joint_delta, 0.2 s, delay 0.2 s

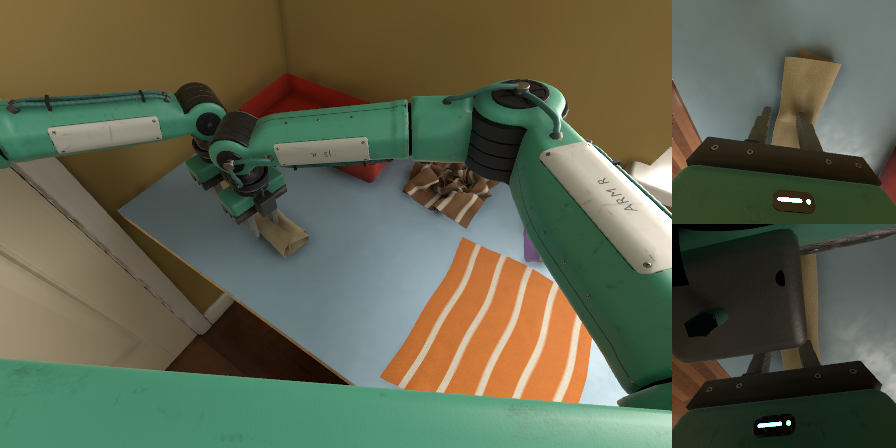R joints 86 -7 -100 81 -93 80 -141, 502 180 35, 1 0 -100, 75 -66 1, 36. L joints 87 49 -102 103 85 -77 -77, 574 261 34, -1 0 -100, 75 -66 0, 38. Torso joints 548. Base. Head 4 54. Camera 129 7 569, 58 4 -81, 7 -100 0

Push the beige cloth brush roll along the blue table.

R502522500494503499473500 L496463508460506497497500 B500500500
